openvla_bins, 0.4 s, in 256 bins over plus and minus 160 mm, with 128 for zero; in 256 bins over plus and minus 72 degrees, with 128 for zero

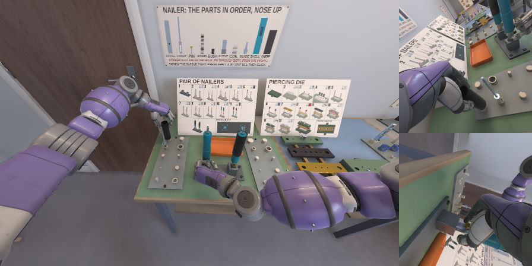R 25 119 527, 2 -38 92, -100 -1 1, 18, tips 15 24 124, 15 70 125, 7 43 73, -10 40 66. L -167 -37 639, 5 73 68, -97 19 -14, 28, tips 15 -25 125, 24 -68 125, 6 -68 125, -10 -43 56. Base. Head 10 42. Camera 1295, 0 -74 -67

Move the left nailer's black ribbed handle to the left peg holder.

128 128 128 128 128 128 46 128 128 128 128 128 128 128 128 128 128 128 128 129 132 131 130 128 128 32 128 128 128 128 128 128 128 128 128 128 128 128 128 128 128 128 128
